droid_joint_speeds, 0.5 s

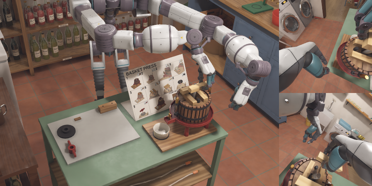R joints 112 -8 -85 69 57 -78 64, 757 363 345, -2 -1 -100, 97 26 -2, 23, tips 22 36 153, 30 79 154, 6 80 154. L joints 103 44 -77 40 99 -90 -27, 820 512 246, -53 -3 -85, -76 47 45, 3, tips 21 -41 153, 24 -76 155, 9 -54 93. Torso joints 496. Base. Camera 2112 -334 1449, -76 20 -62, 23 97 3

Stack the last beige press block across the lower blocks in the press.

[-0.09, 0.00, -0.15, 0.11, -0.09, 0.06, 0.19, 0.93, 0.000, 0.000, 0.000, 0.000, 0.000, 0.000, 0.000, 0.000, 0.000, 0.00, 0.01, 0.00, 0.00, 0.00, 0.00, 0.00, 0.97, 0.000, 0.000, 0.000, 0.000, 0.000, 0.000, 0.000, 0.000, 0.000, -0.001, 0.000, 0.000, 0.000]
